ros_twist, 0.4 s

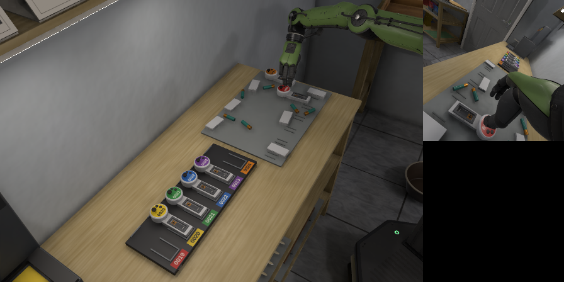R 154 -702 103, 2 6 -100, 87 50 4, 46, tips 15 16 125, 24 77 126, 7 78 126, -10 41 66. Base. Camera 1004 141 918, -36 -62 -70, -84 54 -5

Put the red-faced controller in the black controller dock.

twist: {linear: {x: -0.001, y: 0.000, z: -0.024}, angular: {x: 0.00, y: 0.00, z: 0.00}}
gripper: {position: 0.046}
thumb: {thumb_x: 0.000, thumb_y: 0.000, thumb_z: 0.000}
index: {index_x: 0.000, index_y: 0.000, index_z: 0.000}
middle: {middle_x: 0.000, middle_y: 0.000, middle_z: 0.000}
ring: {ring_x: 0.000, ring_y: 0.000, ring_z: 0.000}
cmd_vel: {linear: {x: 0.000, y: 0.000}, angular: {z: 0.000}}
